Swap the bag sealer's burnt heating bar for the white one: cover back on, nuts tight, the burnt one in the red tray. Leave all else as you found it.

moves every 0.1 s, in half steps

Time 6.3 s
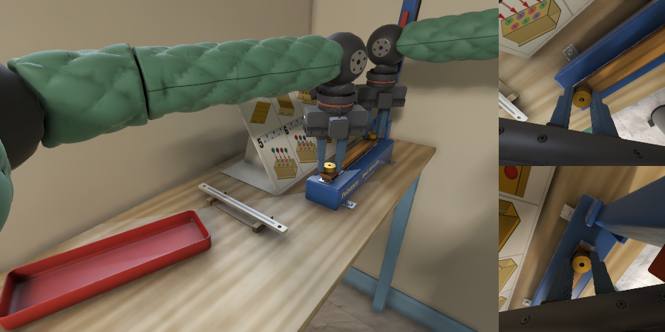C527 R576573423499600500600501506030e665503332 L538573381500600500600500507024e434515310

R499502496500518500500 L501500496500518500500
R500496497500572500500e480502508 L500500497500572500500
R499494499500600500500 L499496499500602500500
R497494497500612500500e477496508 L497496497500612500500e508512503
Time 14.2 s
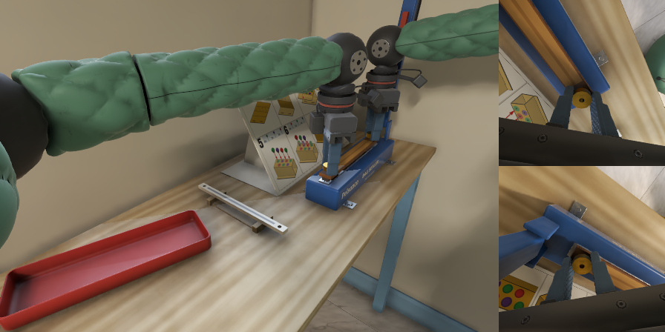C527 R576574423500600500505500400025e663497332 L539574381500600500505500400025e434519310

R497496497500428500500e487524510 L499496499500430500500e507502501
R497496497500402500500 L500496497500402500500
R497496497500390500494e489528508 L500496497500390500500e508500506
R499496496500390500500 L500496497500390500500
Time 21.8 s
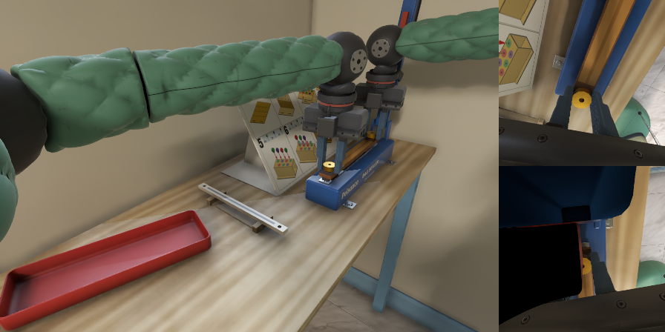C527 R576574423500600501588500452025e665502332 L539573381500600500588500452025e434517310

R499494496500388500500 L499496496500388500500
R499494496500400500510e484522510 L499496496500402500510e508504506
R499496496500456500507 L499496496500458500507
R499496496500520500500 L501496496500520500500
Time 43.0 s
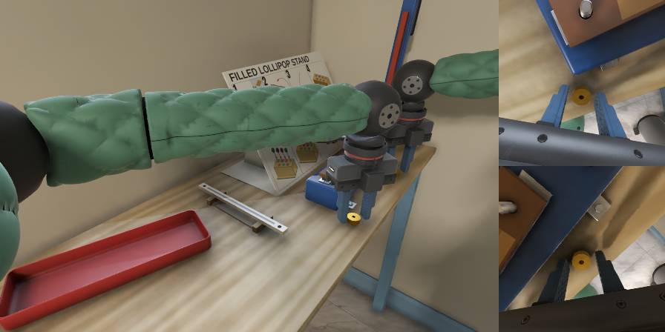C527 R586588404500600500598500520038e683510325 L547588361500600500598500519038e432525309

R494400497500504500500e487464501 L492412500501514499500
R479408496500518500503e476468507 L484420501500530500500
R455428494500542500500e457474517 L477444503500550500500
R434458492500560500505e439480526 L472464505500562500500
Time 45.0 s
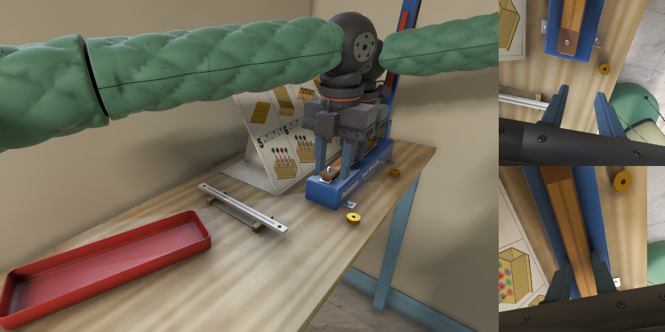C527 R557577402500600500574500433027e662500333 L535566364500600500575500433038e424515304

R500496497
hold
R499482499
R499458499e486490503
R504438499e490478499
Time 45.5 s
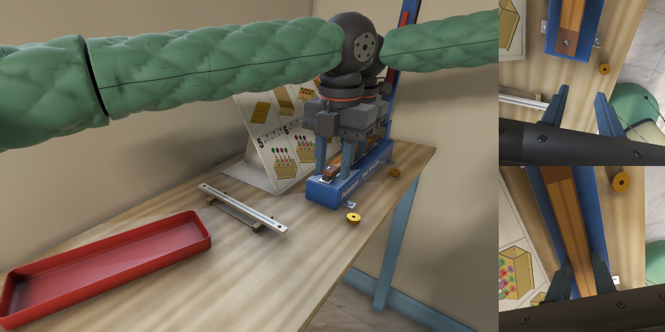C527 R557574402500600500574500433027e662499332 L535566364500600500575500433038e424515304

R510432499
R534444503 L508498511
R568466509 L522500540
R595484516e550506482 L538502564
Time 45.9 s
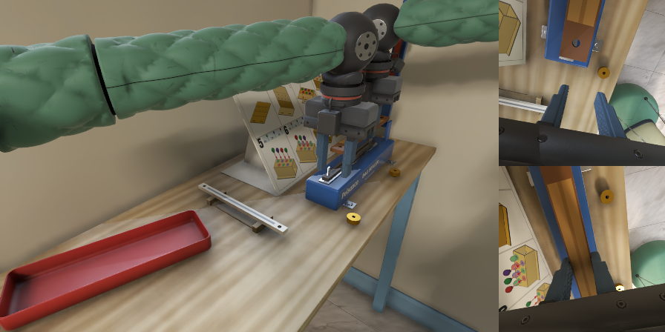C527 R564563403500600500574500433027e668494329 L537566367500600500575500433038e427515306

R603490516 L548502580
R599486515 L550502582
R597484513 L550502585e589508544
R588486512 L548502585
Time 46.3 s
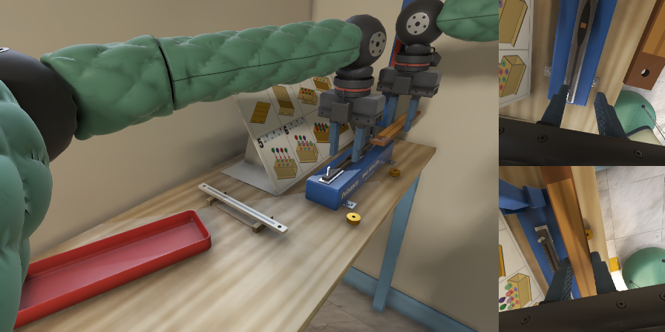C527 R586561406499600500574501433027e682495323 L548567385500600499575500433038e443516314

R569488508 L548500585
R544492505e510508496 L542512574
R516494502 L528530551
L513544527
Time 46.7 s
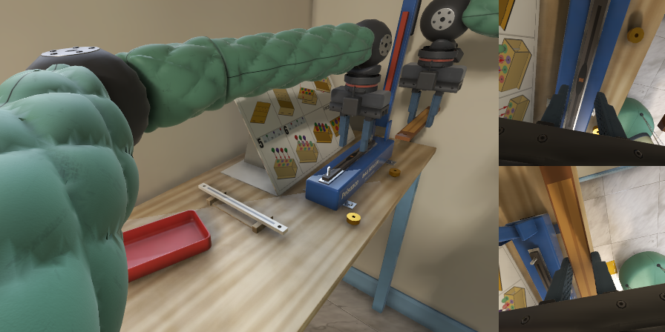C527 R596560408499600500574500433027e687495319 L557571400500600499575500433038e458518320

L501544510e523530509
R500496497 L500532500e517518506
Le511514503
hold
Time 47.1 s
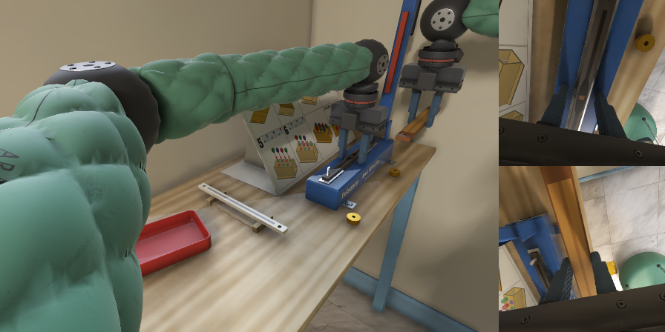C527 R596561408500600500574500433027e688496319 L557579402500600500575500433038e460521320

L499494499
hold
hold
hold
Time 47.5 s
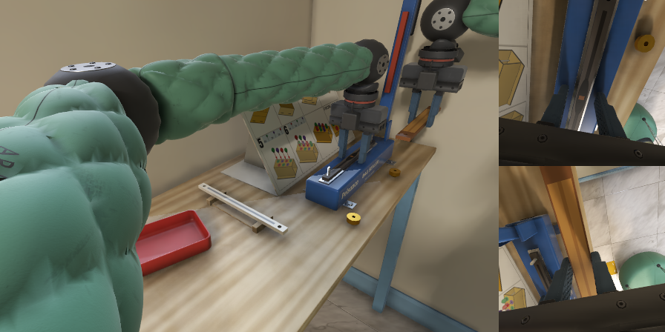C527 R596560408500600500574500433027e687495319 L557578402500600500575500433038e459521320

R496494499 L497496497
hold
R496496499
hold
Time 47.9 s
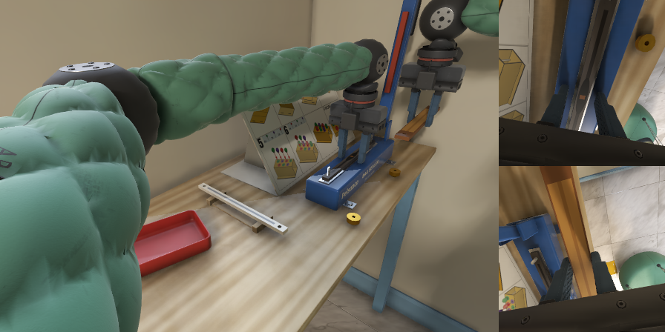C527 R596560408500600500574500433027e687495319 L557578402500600500575500433038e459521320

hold
L499496499500502500462
hold
hold
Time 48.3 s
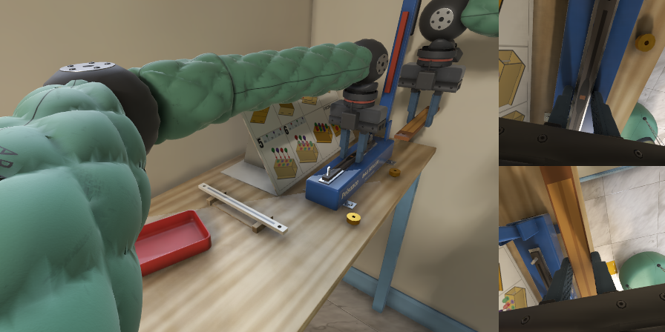C527 R596560408500600500574500433027e687495319 L557578402500600500574500433017e459521320

hold
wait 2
L500492497
L500470497
L500446497
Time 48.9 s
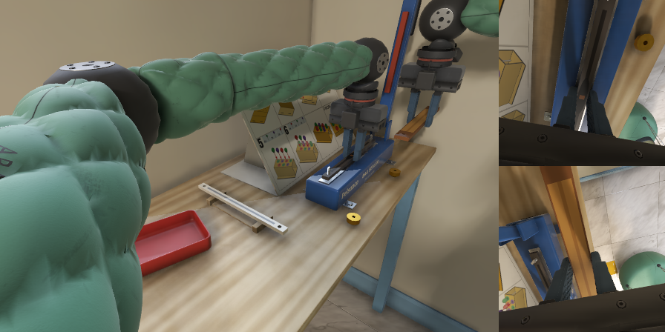C527 R596560408500600500574500433027e687495319 L557576402500600500574500433015e459520320

L497428497
L490430493
L463450474500502500500e473482490
L435476454500506500500e439494478
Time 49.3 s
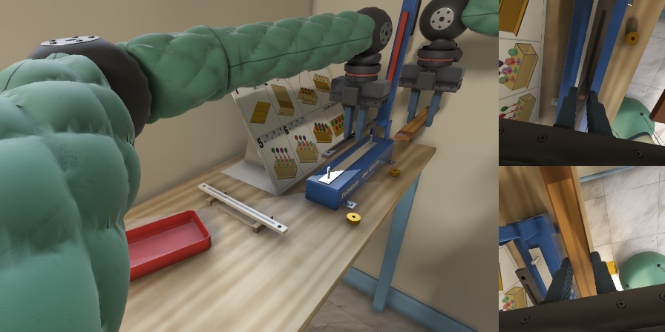C527 R596560408500600500574500433027e687495319 L555564400500600500574500432015e456514319

L414490441500508500500e414506467
L410498437500508500500e415512466
L410500437500508500500e413516460
L413502437499510499500e420514458
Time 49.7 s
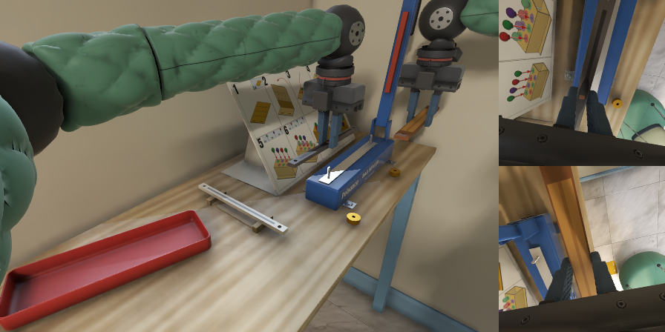C527 R596560408500600500574500433027e687495319 L537563388500600501570501428015e436514311

L413502437497510500500
L414500439499508501500
L411498439500508500500
L410500437500508500500e421516443
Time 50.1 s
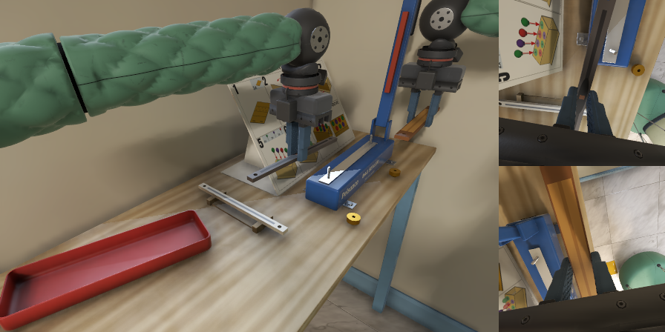C527 R596560408500600500574500433027e687495319 L518564376500600501565501424015e417515299

L411502439499508499500e430508443
L414500441497508500500
L413502440499508501500
L411498439500508500500
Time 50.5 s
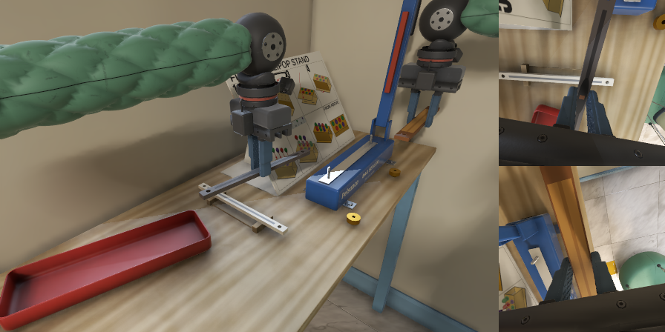C527 R596560408500600500574500433027e687495319 L500565364500600500560500420015e401516285

L413500437500508500500
L414500439500508500500e444508429
L416500440500508500500e445504425
L414500441500508500500
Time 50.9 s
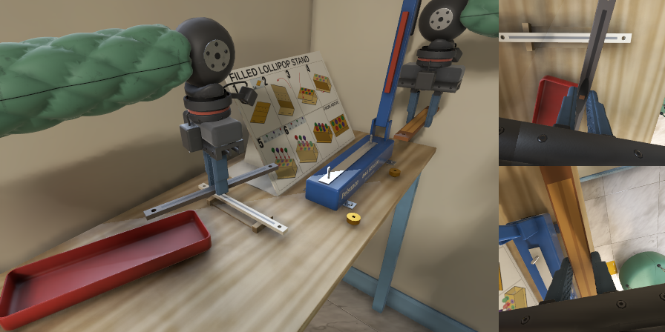C527 R596561408500600500574500433027e687496319 L481565351500600501555501417015e386518267

L416498440499510501500
L417500441499508501500
L431500450500506500500
L448500461500506500500
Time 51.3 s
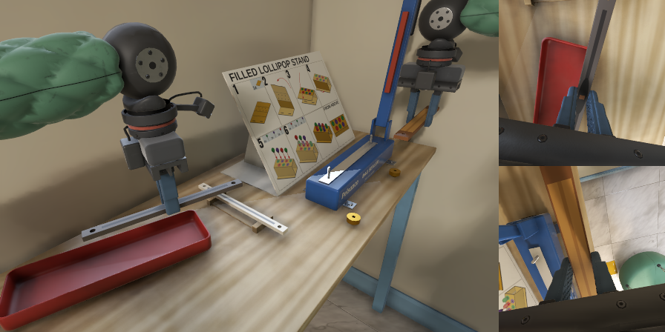C527 R595560408500600500574500433027e687496319 L464566340500600501550500414015e376520250

L473498479e489500477
L490496493
hold
hold
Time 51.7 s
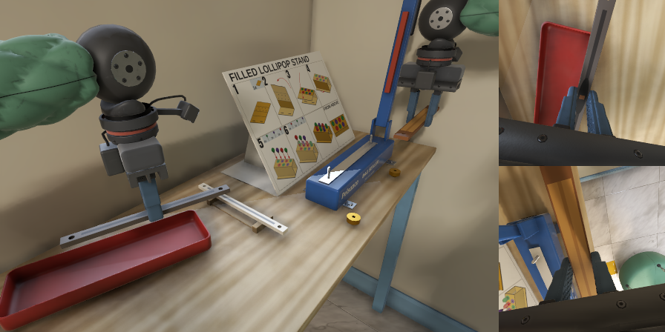C527 R595560408500600500574500433027e687495320 L460566338500600501549500413015e374520245

hold
hold
R504496496 L504496499
R506496497 L507496499
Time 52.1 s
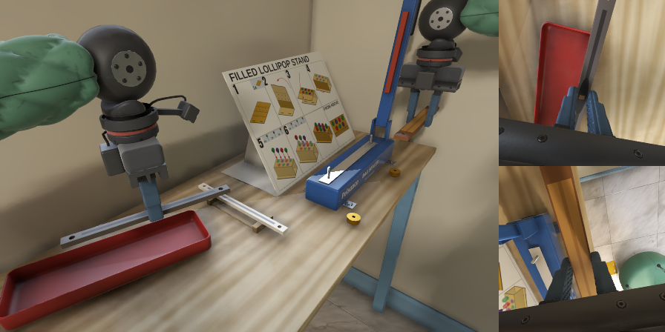C527 R596560408500600500574500433027e687495320 L461566338500600501549500413015e374520245

R506496497
hold
hold
hold
L475506497
